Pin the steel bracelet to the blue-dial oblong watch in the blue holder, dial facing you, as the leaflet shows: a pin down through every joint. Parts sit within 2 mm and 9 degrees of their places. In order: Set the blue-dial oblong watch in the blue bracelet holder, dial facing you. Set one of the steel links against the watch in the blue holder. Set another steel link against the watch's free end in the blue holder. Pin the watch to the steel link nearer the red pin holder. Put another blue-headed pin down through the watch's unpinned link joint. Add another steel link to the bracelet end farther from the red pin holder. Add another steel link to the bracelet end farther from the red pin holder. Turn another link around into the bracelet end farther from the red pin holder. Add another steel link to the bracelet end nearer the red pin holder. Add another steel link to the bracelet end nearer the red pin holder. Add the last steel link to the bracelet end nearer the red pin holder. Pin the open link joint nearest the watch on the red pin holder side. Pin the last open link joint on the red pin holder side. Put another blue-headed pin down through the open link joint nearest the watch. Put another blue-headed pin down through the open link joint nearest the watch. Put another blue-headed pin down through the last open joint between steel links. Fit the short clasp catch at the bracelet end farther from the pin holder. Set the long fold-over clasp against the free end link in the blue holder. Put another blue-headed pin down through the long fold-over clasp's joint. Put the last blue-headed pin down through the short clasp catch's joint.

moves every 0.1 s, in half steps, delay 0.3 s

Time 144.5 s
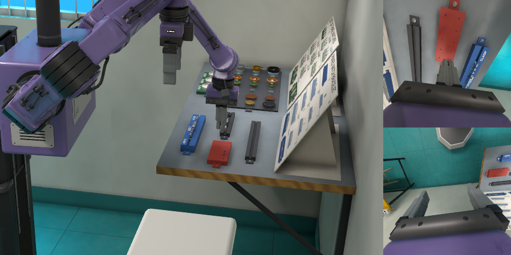C524 R491625596500600500509500600094e444602534 L528701701500600500401500516002e469587711

L453504606e466494564
L458504599
L462504590
L470506570
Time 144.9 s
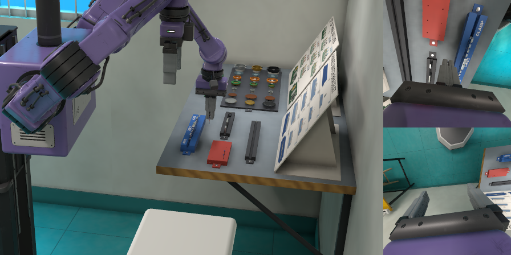C524 R491625596500600500509500600094e444602534 L520701719500600500401500516002e463584721

L478506547
L489508526
L495508511
hold
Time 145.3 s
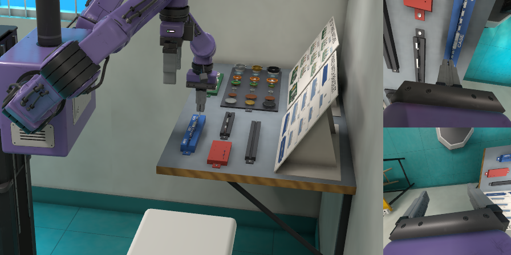C524 R491625596500600500509500600094e444602534 L513702735500600499401500516002e458584731

hold
hold
L500500500
hold
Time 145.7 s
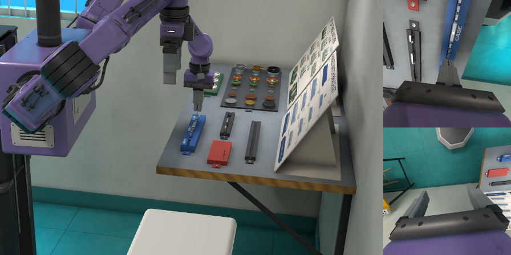C524 R491625596500600500509500600094e444602534 L512703738500600500401500516002e458584732

hold
L500504500
L500510500
L499514502
L500514500
L500510500
hold
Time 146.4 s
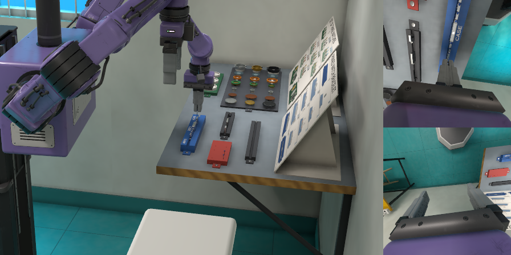C524 R491625596500600500509500600094e444602534 L512704738500600500401500516002e458584732

hold
L500500500
hold
hold
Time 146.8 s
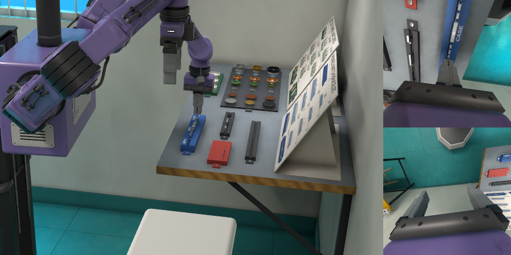C524 R491625596500600500509500600094e444602534 L512706738500600500401500516002e460585732

L499508502
L499512502
L499512502
hold
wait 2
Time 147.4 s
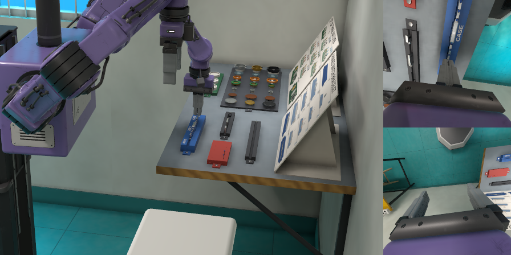C524 R491625596500600500509500600094e444602534 L512707739500600500401500516002e460586733

L501506498
L499510497
L500512500
L500508500500500500512
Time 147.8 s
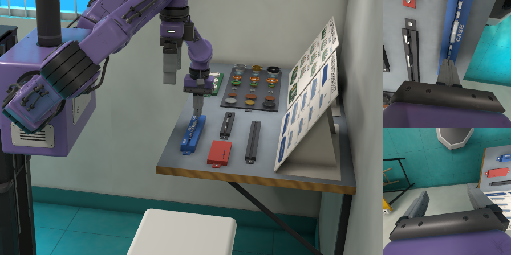C524 R491625596500600500509500600094e444602534 L512708739500600500401500516002e461586733

hold
hold
L498500499
hold
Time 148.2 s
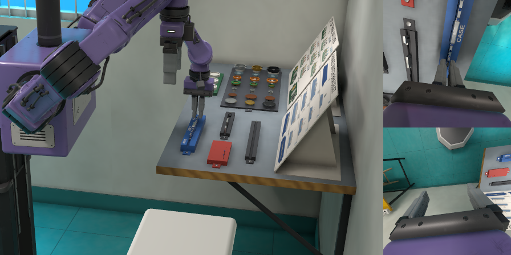C524 R491625596500600500509500600094e444602534 L512710738500600500401500516014e462587733

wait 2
L500490500
L500480500500504500500
L505474498500526500500
L509476493500554500500e480500526
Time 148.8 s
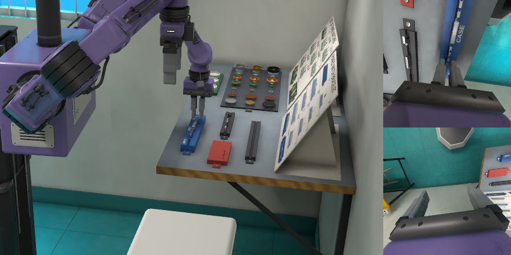C524 R491625596500600500509500600094e444602534 L511710738500600500401500516014e462587733

L519484486500586500500e487512542
L527492483500608500500
L533498479500622500500
L535498478500628500500
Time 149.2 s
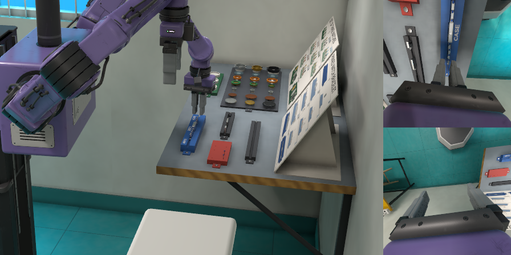C524 R491625596500600500509500600094e444602534 L512706738500600500406500534014e460586734

L534498475500630500500e503542554
L536498476500630500500e505546554
L534500475500628500500e509550551
L536500476498628499500
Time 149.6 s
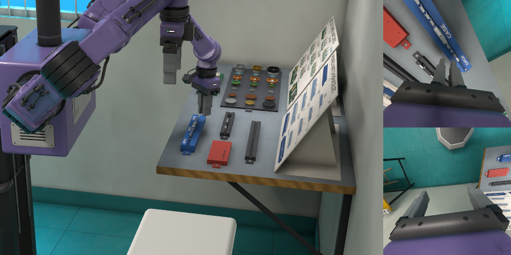C524 R491625596500600500509500600094e444602534 L518705734500600500452500587014e459590742

L536500476498628499500
L536500476500628500500
L534500475500628500500e518550525
L534502475501628498500e519550521
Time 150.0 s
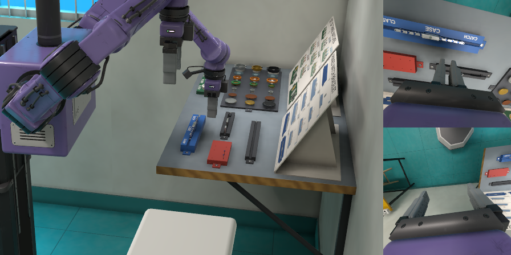C524 R491625596500600500509500600094e444601534 L524705730500600500526500597014e460598751

L533502479498628499500e518550519
L529504482500626500500e519542512
L523510486500612500500
L516516487501592498500
